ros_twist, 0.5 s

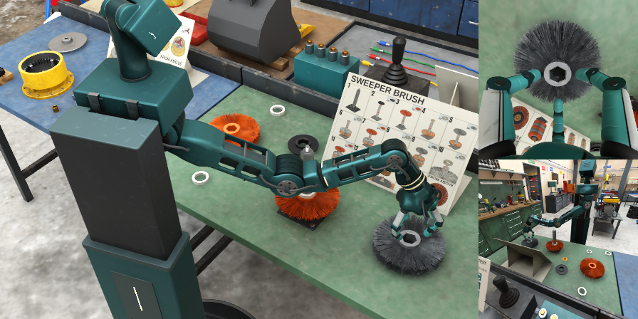R 239 -598 89, 0 0 -100, 7 100 0, 66, tips 0 -41 152, 36 21 153, -36 21 153. Base. Camera -794 -607 1217, 68 32 -66, 36 -93 -7

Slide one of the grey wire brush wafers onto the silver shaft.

twist: {linear: {x: -0.002, y: -0.003, z: -0.049}, angular: {x: 0.00, y: 0.00, z: 0.00}}
gripper: {position: 0.067}
thumb: {thumb_x: 0.000, thumb_y: 0.000, thumb_z: 0.000}
index: {index_x: 0.000, index_y: 0.000, index_z: 0.000}
middle: {middle_x: 0.000, middle_y: 0.000, middle_z: 0.000}
cmd_vel: {linear: {x: 0.000, y: 0.000}, angular: {z: 0.000}}
